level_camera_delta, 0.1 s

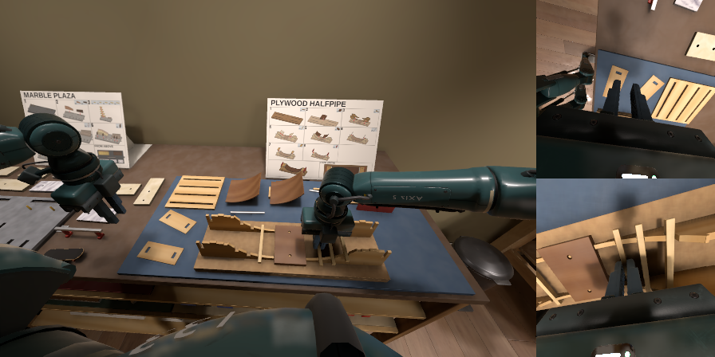R 134 474 275, 0 100 0, 100 0 -6, 7. L -361 371 292, 0 100 0, 6 0 100, 18. Base. Head 15 41. Camera 1384, 0 66 75, 100 0 0

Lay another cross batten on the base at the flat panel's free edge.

R500501500500500500513 B500500500
